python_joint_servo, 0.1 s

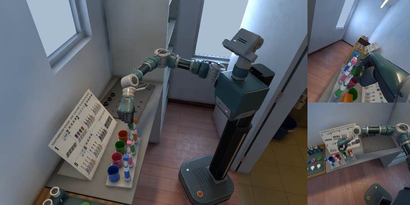R joints 95 43 -92 85 128 -41 -33, 621 -23 253, 5 38 -92, 47 81 36, 6, tips 15 32 124, 16 59 125, 7 45 63, -10 42 56, -22 42 51. Torso joints 713. Base. Camera 749 643 1002, -26 -70 -66, -94 33 2
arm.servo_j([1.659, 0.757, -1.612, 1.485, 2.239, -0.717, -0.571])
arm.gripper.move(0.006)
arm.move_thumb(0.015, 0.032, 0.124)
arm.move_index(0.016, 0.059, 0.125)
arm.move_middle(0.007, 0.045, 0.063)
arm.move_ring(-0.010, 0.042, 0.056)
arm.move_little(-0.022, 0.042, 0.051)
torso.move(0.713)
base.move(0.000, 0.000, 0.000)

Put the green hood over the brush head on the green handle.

arm.servo_j([1.645, 0.759, -1.608, 1.491, 2.235, -0.701, -0.581])
arm.gripper.move(0.000)
arm.move_thumb(0.017, 0.051, 0.118)
arm.move_index(0.019, 0.041, 0.118)
arm.move_ring(-0.011, 0.042, 0.056)
